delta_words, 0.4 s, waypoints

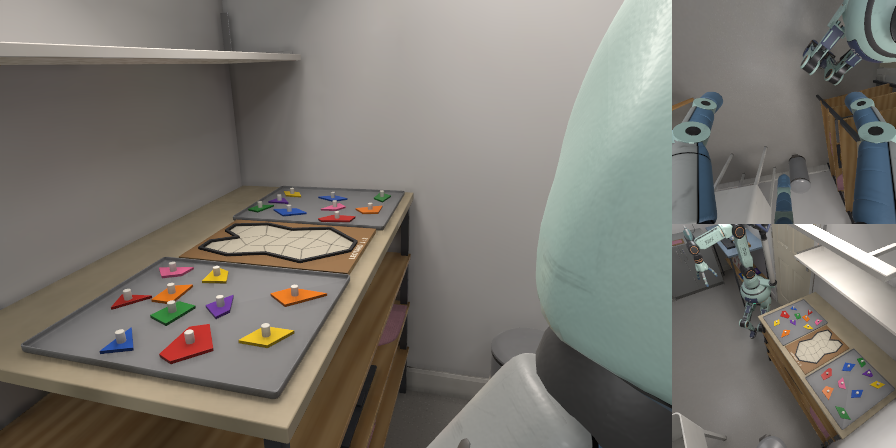R 69 122 39, 0 100 0, -46 0 89, 142, tips 0 -82 147, 71 41 147, -71 41 147. Base. Camera 404, -1 33 95, 100 4 0

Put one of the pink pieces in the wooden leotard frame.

R right 0 tipaway 0 B548461576
